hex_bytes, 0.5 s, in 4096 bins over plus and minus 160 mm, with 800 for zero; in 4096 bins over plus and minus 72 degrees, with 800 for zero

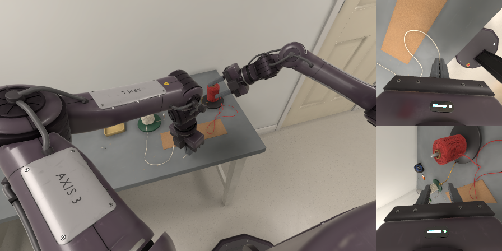R 72 472 575, -78 59 23, 49 79 -36, 45. L -38 553 346, 0 100 0, 73 0 -68, 2. Base. Camera 1425, -6 76 64, 100 7 0

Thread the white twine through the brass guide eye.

80080080080080080096886F7BB73C8128359D1F40800800800
